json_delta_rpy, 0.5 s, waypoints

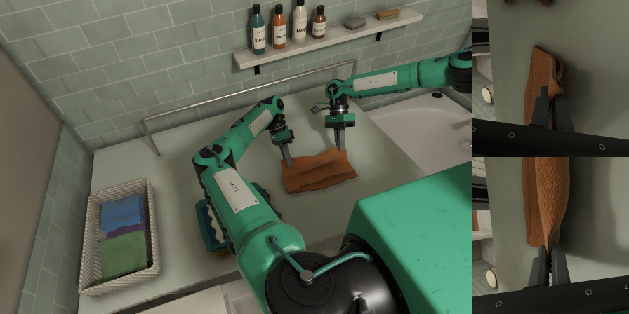R 581 -159 56, -62 20 -76, 78 15 -60, 5. L 584 45 59, -64 -5 -77, 77 -5 -64, 5. Base. Camera 5 320 820, 66 -10 -74, -29 -95 -13

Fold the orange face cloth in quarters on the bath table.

{"right": {"position": {"x": 19.0, "y": 0.5, "z": -28.0}, "rotation": {"roll": 0.1, "pitch": 1.0, "yaw": 0.5}, "grip": 0.00}, "left": {"position": {"x": 20.9, "y": -0.1, "z": -28.0}, "rotation": {"roll": -0.1, "pitch": 0.5, "yaw": -0.1}, "grip": 0.04}}
